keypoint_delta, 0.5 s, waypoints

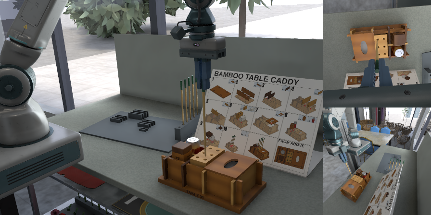R 93 225 841, 0 100 1, -76 0 65, 6. Base. Camera 1345, -2 32 95, 100 7 0

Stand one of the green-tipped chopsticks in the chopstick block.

R500525505503500497497500503 B500500500
